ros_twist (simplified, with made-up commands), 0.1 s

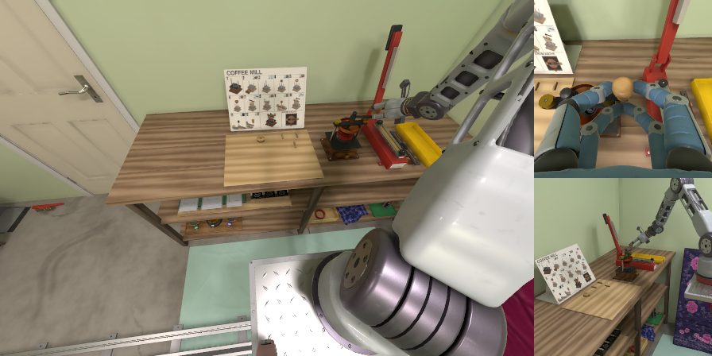R 806 -348 225, 76 0 -65, 1 -100 0, 24, tips 18 -20 146, 18 20 146, -18 6 146, -18 -5 146. Base. Head -6 54. Camera 195 183 672, 58 -6 -81, -10 -99 0

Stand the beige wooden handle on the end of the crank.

twist: {linear: {x: -0.002, y: 0.002, z: -0.024}, angular: {x: 0.08, y: -0.01, z: -0.08}}
gripper: {position: 0.009}
thumb: {thumb_x: 0.000, thumb_y: 0.000, thumb_z: 0.000}
index: {index_x: 0.000, index_y: 0.000, index_z: 0.000}
middle: {middle_x: 0.000, middle_y: 0.000, middle_z: 0.000}
ring: {ring_x: 0.000, ring_y: 0.000, ring_z: 0.000}
cmd_vel: {linear: {x: 0.000, y: 0.000}, angular: {z: 0.00}}
head: {pan: 0.00, tilt: 0.00}
